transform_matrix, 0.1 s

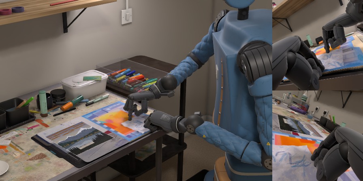R 489 -110 761, 38 33 -86, 89 10 44, 0, tips 23 44 81, 24 49 124, 6 44 75, -13 40 67. L 406 -17 760, 40 -50 -77, -77 28 -58, 0, tips 24 -43 81, 23 -47 124, 6 -44 75, -13 -40 66. Camera 474 1554 1590, 0 -92 -39, -100 1 -1
right matrix: -0.228 0.894 0.385 0.489 0.939 0.098 0.328 -0.110 0.256 0.436 -0.863 0.761; gripper: 0.000; thumb: 0.023 0.044 0.081; index: 0.024 0.049 0.124; middle: 0.006 0.044 0.075; ring: -0.013 0.040 0.067
left matrix: -0.499 -0.767 0.404 0.406 -0.823 0.275 -0.496 -0.017 0.269 -0.580 -0.769 0.760; gripper: 0.000; thumb: 0.024 -0.043 0.081; index: 0.023 -0.047 0.124; middle: 0.006 -0.044 0.075; ring: -0.013 -0.040 0.066

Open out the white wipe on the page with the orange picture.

right matrix: -0.227 0.895 0.384 0.489 0.940 0.098 0.326 -0.111 0.254 0.435 -0.864 0.760; thumb: 0.024 0.044 0.081; index: 0.024 0.046 0.123; middle: 0.006 0.043 0.075
left matrix: -0.499 -0.767 0.403 0.404 -0.824 0.276 -0.495 -0.016 0.268 -0.579 -0.770 0.766; thumb: 0.024 -0.044 0.080; index: 0.023 -0.044 0.122; ring: -0.013 -0.040 0.067
